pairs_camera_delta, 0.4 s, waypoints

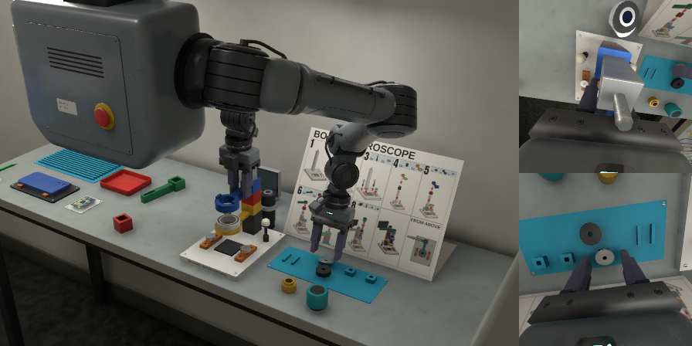R 167 195 1588, -15 95 28, -86 -26 44, 54. L -49 46 1633, 2 90 44, 83 23 -51, 29. Base. Camera 914, -2 -90 -44

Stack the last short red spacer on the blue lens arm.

R: position x=+0 y=+0 z=+0 | L: position x=-2 y=-17 z=-8 rotation rx=-0.1 ry=+0.0 rz=+0.1 | base forward=+0 left=+0 turn_left=+0.0
